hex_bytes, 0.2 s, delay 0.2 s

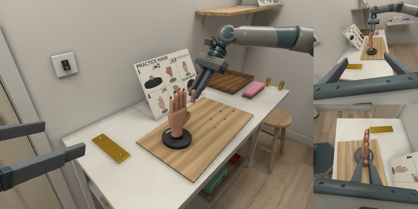R 143 356 676, -48 83 -29, -52 0 85, 19. L -210 244 290, 51 36 78, 84 0 -55, 128. Base. Camera 555, -1 51 86, 100 3 0

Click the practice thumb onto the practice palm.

8067FA8768278077EEFFF800800800800800800000800800800
